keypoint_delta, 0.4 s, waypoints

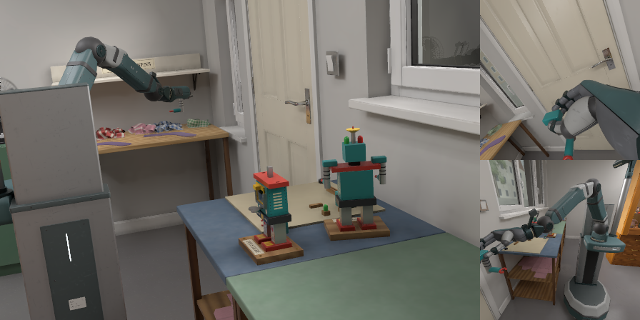R -274 231 2357, -16 32 93, 98 -3 18, 17, tips 15 29 124, 24 61 126, 7 62 125. Base. Camera 557, -2 22 98, 100 8 0

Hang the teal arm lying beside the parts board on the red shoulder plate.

R500500500515499502485500496t502516496i499492498m499493497 B428500499
